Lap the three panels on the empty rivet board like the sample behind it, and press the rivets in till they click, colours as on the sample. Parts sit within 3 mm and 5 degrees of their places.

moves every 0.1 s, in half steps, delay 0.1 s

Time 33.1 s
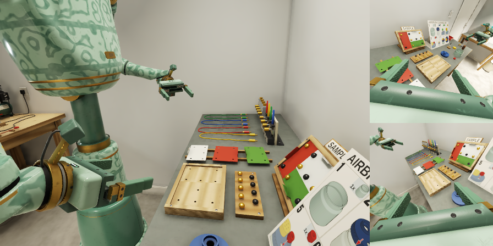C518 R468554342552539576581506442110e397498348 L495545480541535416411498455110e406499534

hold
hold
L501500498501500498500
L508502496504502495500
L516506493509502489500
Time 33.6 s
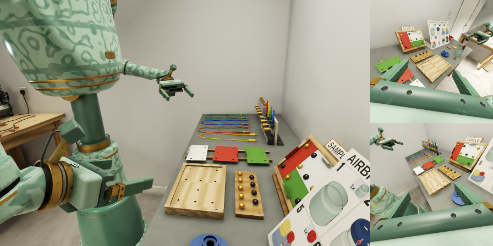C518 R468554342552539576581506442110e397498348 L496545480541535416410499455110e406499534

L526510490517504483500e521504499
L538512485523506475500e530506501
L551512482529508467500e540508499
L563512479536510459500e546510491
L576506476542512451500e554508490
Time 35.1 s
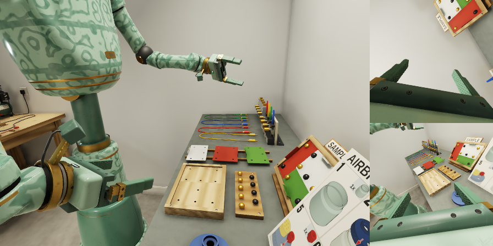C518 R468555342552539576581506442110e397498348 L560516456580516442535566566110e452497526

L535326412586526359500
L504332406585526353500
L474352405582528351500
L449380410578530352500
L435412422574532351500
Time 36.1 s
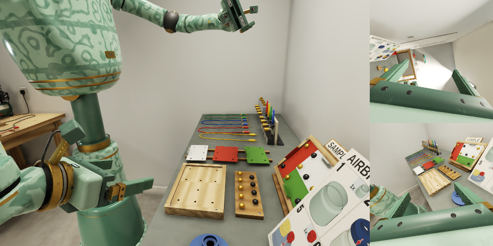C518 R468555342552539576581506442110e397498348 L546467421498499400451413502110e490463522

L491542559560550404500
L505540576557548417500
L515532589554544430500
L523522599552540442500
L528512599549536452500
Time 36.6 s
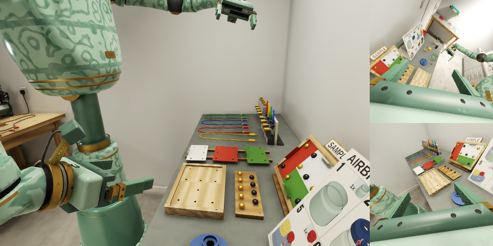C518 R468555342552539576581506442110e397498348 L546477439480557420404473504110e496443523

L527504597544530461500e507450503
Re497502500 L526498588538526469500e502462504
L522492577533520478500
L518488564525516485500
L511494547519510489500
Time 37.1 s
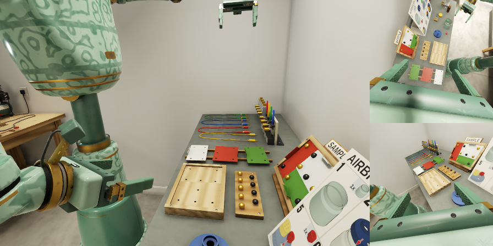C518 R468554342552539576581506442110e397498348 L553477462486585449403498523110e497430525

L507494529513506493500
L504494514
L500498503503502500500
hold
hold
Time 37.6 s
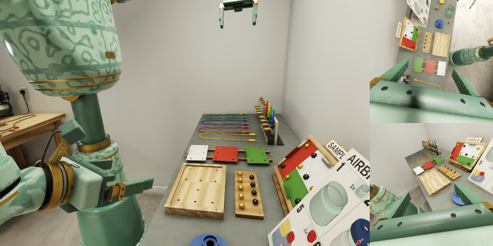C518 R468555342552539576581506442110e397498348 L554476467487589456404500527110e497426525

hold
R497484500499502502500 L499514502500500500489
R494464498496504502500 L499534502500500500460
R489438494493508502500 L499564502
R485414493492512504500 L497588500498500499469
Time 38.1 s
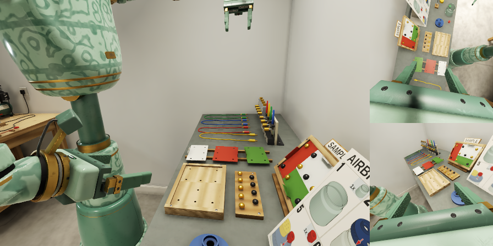C518 R467550342553542574580505440110e393499349 L554481467487589456404500527070e497428525

R484398495492514507500e418486500 L497600500
R484392495492514507500e426482496 L499598502500498500489
R483392492491514505500e435476488 L499576502
R483390492491514505500e441470481 L498550499
R483390492492514507500e448464476 L500522500
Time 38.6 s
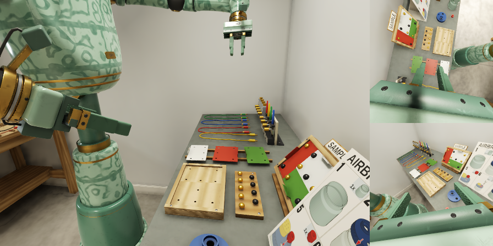C518 R463523340559551562571503430110e373495348 L554504467487589456404500527030e497440522

R482392493492514507500e457460470
R483390492492514507500e461456466
R485390493492514507500e467452461
R485392493492512507500e473448457
R485392490492514507500
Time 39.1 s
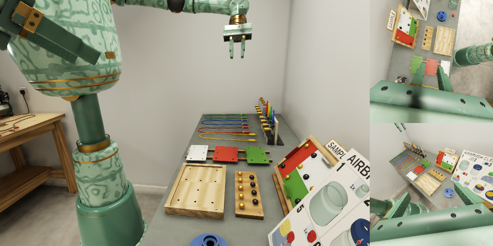C518 R459495339563560550561502421110e362484340 L554506467488589456404500527030e497442521

R483394489494514508500e473418445
R485400490494512508500e471402443
R489422494495510506500e480420458
R495448496496506505500e489446473
R497474497499504502500e494472488
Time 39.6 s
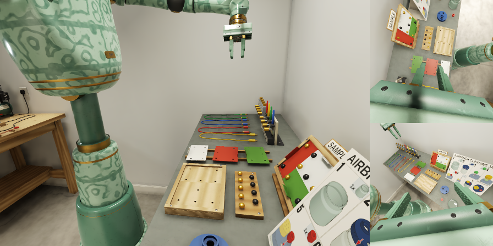C518 R456472337563566539553500415110e355464328 L554506467488589456404500527030e497441521

hold
hold
hold
R500498500
hold
R500502500 L500502500
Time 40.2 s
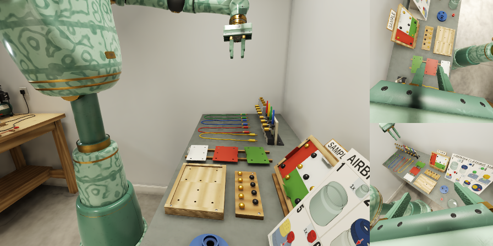C518 R455470337564567539552500414110e354461326 L554506467488589456404500527030e497442521

R500510500e497500497 L500508500e499514502
R500516500e494502495 L498516499e499522502
R498522499e495510496 L497524500e500528503
R498528499e496518499 L500528500e500530503
R499536502e496526499 L499536502e499538502
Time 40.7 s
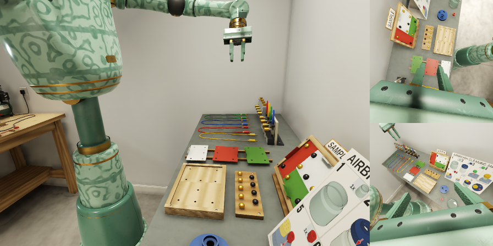C518 R456474336564567539552500414110e353462326 L554510467488589456404500527030e497445522

R499542502e496530499 L500542500e500542500
R500546500e496534499 L500548500e500546500
R500552500e496538499 L500554500e500550500
R500552500e497540500 L500552500e500550500
R499548502e497540500 L500548500e499548502
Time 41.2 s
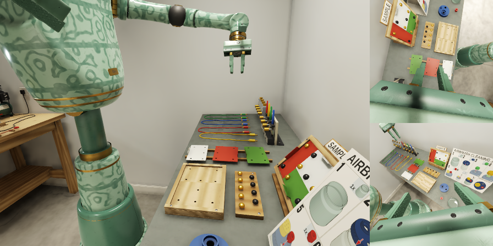C518 R456486337564567539552500414110e352470325 L554522467488589456404500526030e497457521

R499546502e497540500 L500546500e500546503
R500546500e498542499 L499546502e500548503
R500546500e500544500 L499546502e500548503
R500546500e500542500 L500544500e500546503
R499546502e497540500 L500544500e500544503
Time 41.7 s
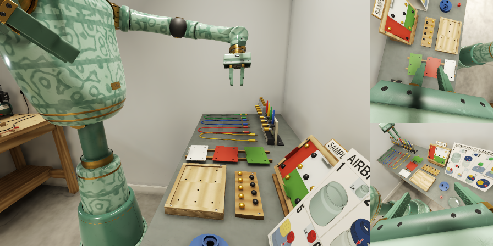C518 R456499337564567539552500415110e352481325 L554535467488589456404500527030e497469522

R497546500e497540500 L500546500e500546503
R498546499e500542500 L500546500e500548503
R500546500e500544500 L500548500e500548503
R500544500e500544500 L499546502e501546506
R500544500e500544500 L500546500e502546504
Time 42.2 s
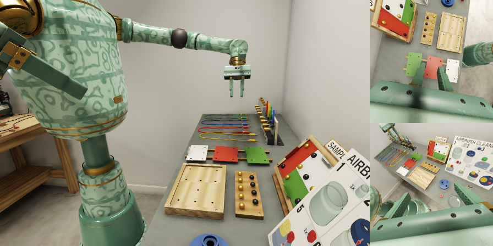C518 R456511337564567539552500415110e351492325 L554547467488589456404500526030e497482522

R500548500e500544500 L498546499e502548504
R500550500e500544500 L498550499e502550504
R500546500e500544500 L499546502e502548507
R499546502e502544501 L499546502e502548507
R499546502e500544503 L500546500e503548505
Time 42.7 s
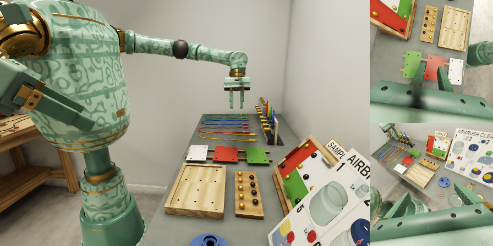C518 R456523337564567539552500415110e351503326 L554559467488589456404500527030e498494523

R500548500e500544503 L500548500e502548504
R500542500e502540501 L500542500e503544505
R500542500e502540501 L500542500e503544505
R497540500e502540501 L500542500e505544507
R499546502e500542503 L500546500e505546507
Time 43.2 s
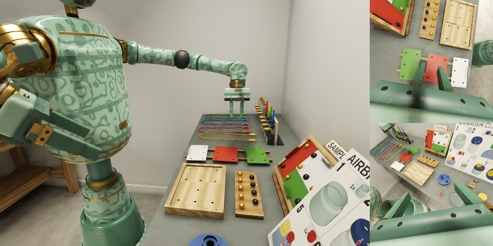C518 R456535337564567539552500415110e351514326 L554571467488589456404500527030e499506525

R500548500e500542503 L499546502e504548508
R500542500e502540501 L499542502e504544508
R500538500e500538503 L500540500e504542508
R499540502e500538503 L498540499e505544507
R500544500e500538503 L500544500e505546507
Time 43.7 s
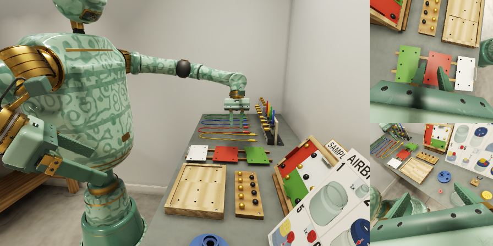C518 R456547337564567539552500415110e351525327 L554583467488589456404500526030e500518527

R500544500e500538503 L500546500e505546507
R498544499e500540503 L499544502e505546509
R498544499e501540506 L499542502e505546509
R499540502e502538504 L499540502e505542509
R499540502e502534504 L498540499e507542508
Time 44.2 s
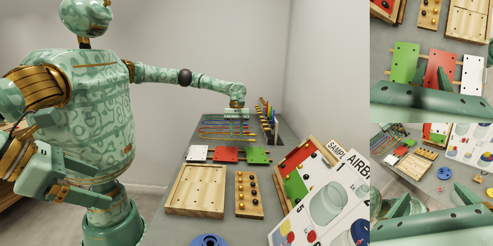C518 R456558336563567539552500415110e351535328 L554594467488589456404500526030e501530529

R499542502e499534504 L500540500e505544509
R500540500e501534506 L500538500e505544509
R500532500e502530504 L500532500e507540511
R498526499e500528503 L498526499e506534512
R497520500 L499520502e502528510
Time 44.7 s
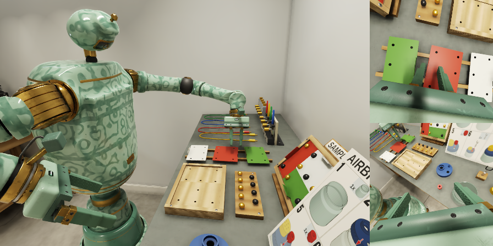C518 R456568337563567539552500415110e351544329 L554604467488589456404500526030e502540532

R499512502 L500510500e502516504
Re497496500
hold
hold
hold
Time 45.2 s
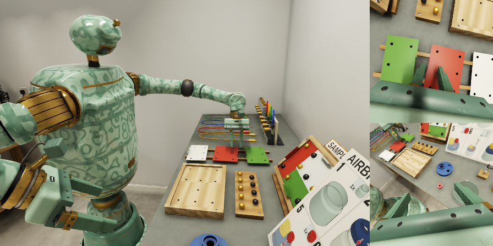C518 R455570337563567539552500415110e351546330 L554605467488589456404500526030e503544533

hold
L504510495500500500497
L509520489500500500492
L508526491
L503526497
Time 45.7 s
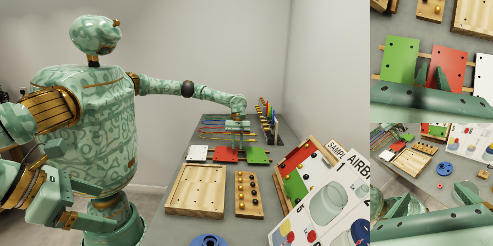C518 R456570337563567539552500415110e351546330 L555608466488589456404500527022e504545531

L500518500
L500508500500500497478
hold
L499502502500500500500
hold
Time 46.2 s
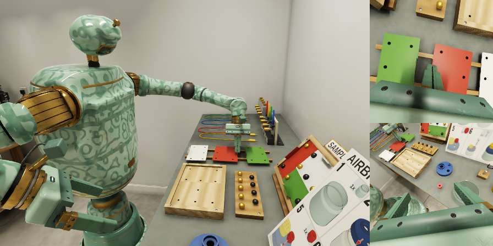C518 R456570337563567539552500415110e351546330 L556611466488589456404501527001e504547530

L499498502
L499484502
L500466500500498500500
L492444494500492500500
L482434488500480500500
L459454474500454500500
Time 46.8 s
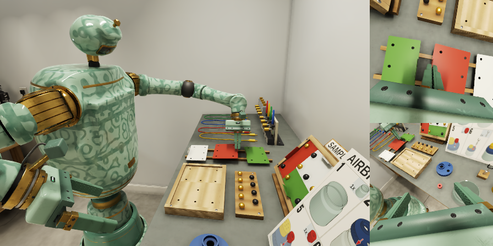C518 R456570337563567539552500415110e351546330 L555605465489589456403500524004e503544532

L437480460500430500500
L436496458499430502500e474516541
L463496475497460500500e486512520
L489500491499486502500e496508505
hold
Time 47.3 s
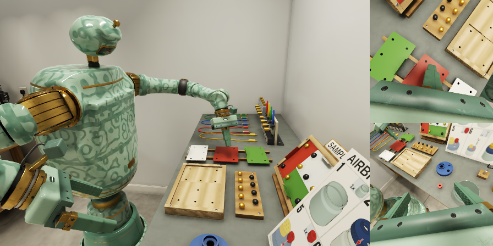C518 R455570337563567539552500415110e351546330 L543599458510589456402501479000e498544542

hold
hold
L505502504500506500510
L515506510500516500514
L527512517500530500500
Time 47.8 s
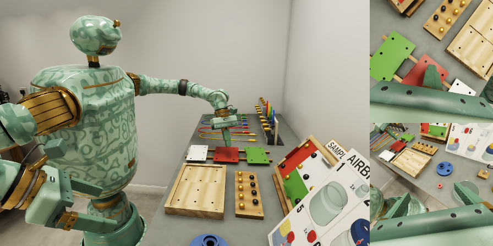C518 R456570337563567539552500415110e351546330 L544599458510589456402501480009e498544542

L538516523500542500510
L544520525500546500500
L543520527500546500504
L532516521500536500500
L521508512500524500500
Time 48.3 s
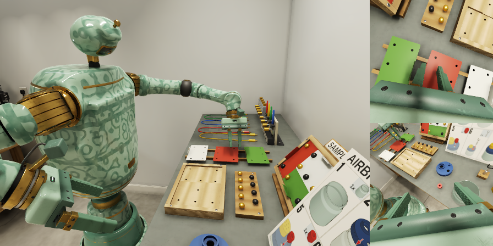C518 R456570337563567539552500415110e351546330 L553603463493589455401500514028e502544534

L508504506501512498500
hold
hold
hold
L501512498
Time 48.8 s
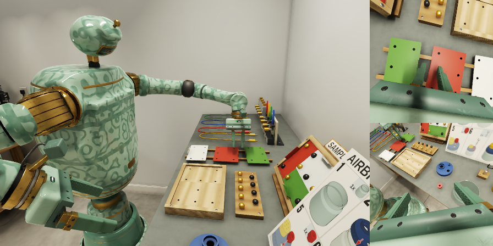C518 R456570337563567539552500415110e351546330 L556605465489589456403500525028e504544531

L501524498500500500494
L500528500
L499526502
L500518500
L500508500500500500478
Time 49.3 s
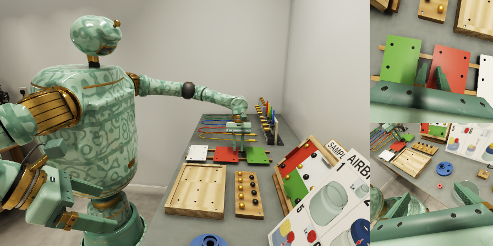C518 R456570337563567539552500415110e351546330 L556610465489589456403500525022e504547529

hold
hold
hold
L499498502
L500484500
L498466499
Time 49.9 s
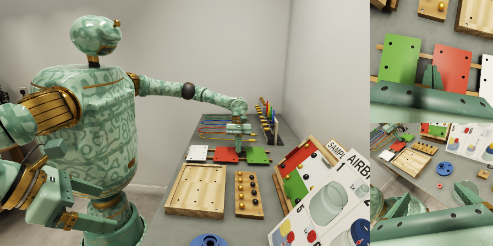C518 R456570337563567539552500415110e351546330 L556611465489589456403500525001e504547529

L492444494500492500500
L482434488500478500500
L459452474500454500500
L436478461500432500500
L422494453499418502500e471516546
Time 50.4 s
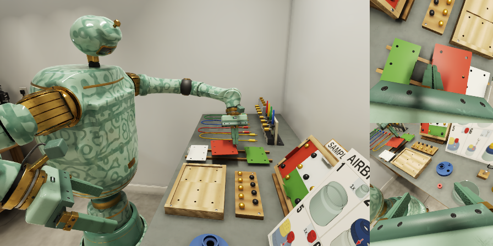C518 R456570337563567539552500415110e351546330 L551599461499589455400501502001e502543536

L422496450499414502500e484520520
L419498447499412502500
L420498446499412502500
L420498446499412502500
L423498448499412502500e541506407
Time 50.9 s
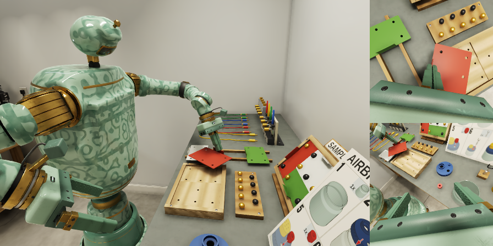C518 R456570337563567539552500415110e351546330 L530599448531589467427500432001e499547539

L430502453500418500500e547484391
L442508461500432500500e544460389
L462520477500456500500e529462420
L483530492500478500500e512480456
L494522501e503496484
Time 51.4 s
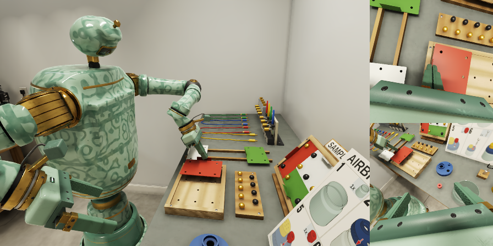C518 R456570336563567539552500415110e351546330 L516602439545589489475500403001e509543515

L499508502e500500497
Le499500502
hold
L500500500
L500508500499500502500
